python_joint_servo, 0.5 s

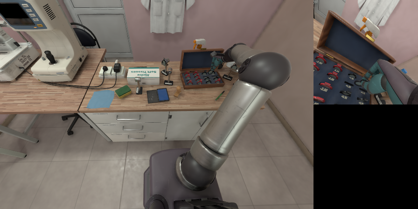R joints 38 40 12 70 19 34 -39, 668 -279 103, 8 0 -100, 99 -8 8, 0, tips 15 39 124, 16 52 126, 7 44 67, -10 40 60, -21 41 54. Torso joints 481. Base. Head -3 54. Camera 15 149 606, 58 -3 -81, -5 -100 0
arm.servo_j([0.659, 0.699, 0.203, 1.214, 0.325, 0.599, -0.675])
arm.gripper.move(0.000)
arm.move_thumb(0.015, 0.039, 0.124)
arm.move_index(0.016, 0.052, 0.126)
arm.move_middle(0.007, 0.044, 0.067)
arm.move_ring(-0.010, 0.040, 0.060)
arm.move_little(-0.021, 0.041, 0.054)
torso.move(0.481)
base.move(0.000, 0.000, 0.000)
head.move(-0.052, 0.950)

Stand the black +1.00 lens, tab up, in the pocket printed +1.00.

arm.servo_j([0.629, 0.683, 0.203, 1.288, 0.322, 0.530, -0.658])
arm.move_thumb(0.016, 0.045, 0.122)
arm.move_index(0.017, 0.046, 0.124)
arm.move_middle(0.007, 0.044, 0.066)
arm.move_ring(-0.010, 0.041, 0.059)
